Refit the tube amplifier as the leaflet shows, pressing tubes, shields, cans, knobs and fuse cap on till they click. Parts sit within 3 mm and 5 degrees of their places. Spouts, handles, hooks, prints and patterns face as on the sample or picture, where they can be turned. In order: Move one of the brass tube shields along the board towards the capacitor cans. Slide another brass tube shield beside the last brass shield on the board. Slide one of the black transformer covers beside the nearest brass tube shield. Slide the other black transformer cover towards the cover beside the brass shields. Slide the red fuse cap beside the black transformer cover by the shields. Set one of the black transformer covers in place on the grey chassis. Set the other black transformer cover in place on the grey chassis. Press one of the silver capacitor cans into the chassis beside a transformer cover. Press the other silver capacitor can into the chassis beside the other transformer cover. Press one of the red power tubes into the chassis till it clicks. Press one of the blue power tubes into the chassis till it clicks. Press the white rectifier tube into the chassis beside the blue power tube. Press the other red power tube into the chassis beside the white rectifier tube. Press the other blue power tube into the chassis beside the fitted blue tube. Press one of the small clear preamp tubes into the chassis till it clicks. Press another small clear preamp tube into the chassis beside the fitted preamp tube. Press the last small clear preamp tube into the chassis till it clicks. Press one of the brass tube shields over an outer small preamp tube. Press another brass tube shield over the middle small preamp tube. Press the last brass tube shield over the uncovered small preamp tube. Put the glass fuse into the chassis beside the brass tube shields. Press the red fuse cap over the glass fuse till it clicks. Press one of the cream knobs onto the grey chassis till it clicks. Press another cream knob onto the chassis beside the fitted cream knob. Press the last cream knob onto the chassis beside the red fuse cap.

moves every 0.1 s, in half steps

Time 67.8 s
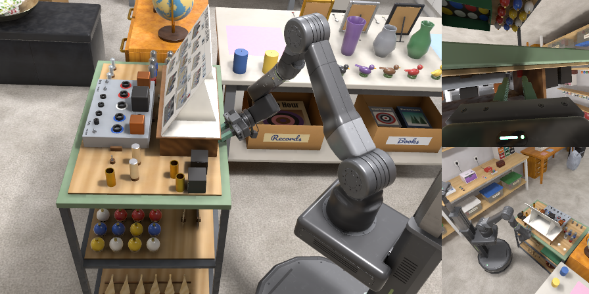C542 R510757541416534457545500411028e574647539

R472506465501504497500
R470506465501506497500
R470504470501504497500
R474504482
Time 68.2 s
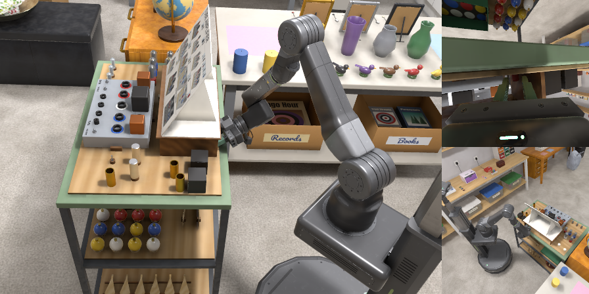C542 R504758534416536460543500410028e569646535

R475502490
R480500494
R480498496
R481498498
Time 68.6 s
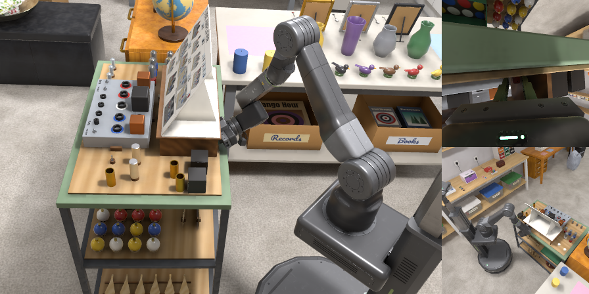C542 R499759533416536460543500410028e566647533

R483500497
R486500498
R490498498
hold
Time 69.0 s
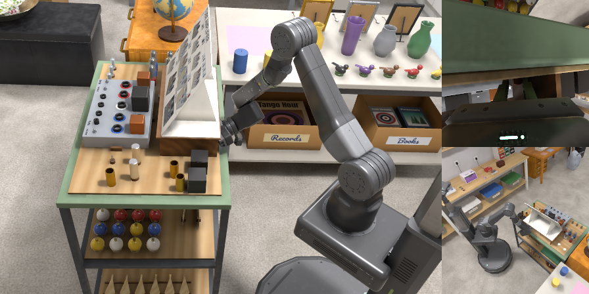C542 R496759532416536460543500410028e564647532

hold
R502500499500500500479
hold
hold
R502498499
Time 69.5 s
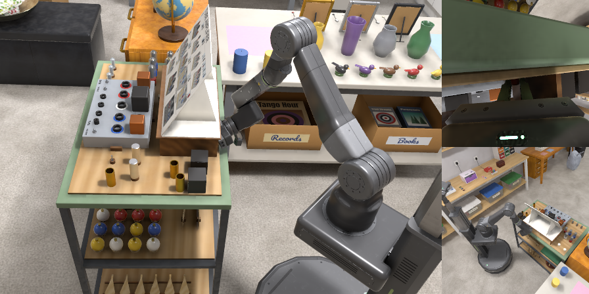C542 R496759532416536460543500410017e564648533

hold
hold
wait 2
R516496506
R536492514
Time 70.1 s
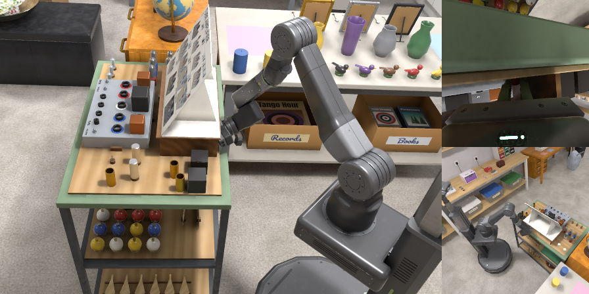C542 R497759533416536460543500410016e565647533

R553492523
R565496529
R574498534
R581498530
